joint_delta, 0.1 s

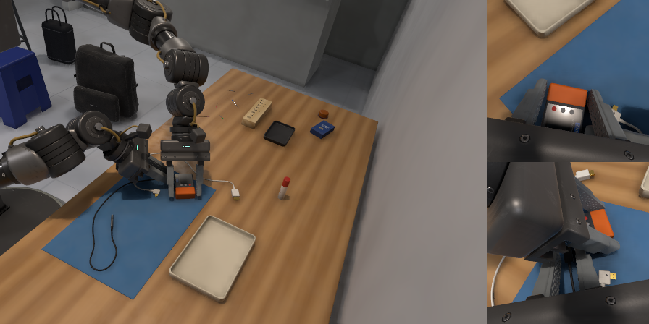R joints 40 4 -39 91 -39 -62 -125, 649 39 824, 67 41 -62, 53 -85 1, 20. L joints 79 13 -84 60 -52 -2 -106, 709 19 819, 32 -51 -80, -85 -53 0, 53. Torso joints 647. Camera 935 -526 1425, -15 76 -64, 93 33 18

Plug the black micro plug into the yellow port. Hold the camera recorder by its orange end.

R485495539542433467531500 L503506503511496498505500
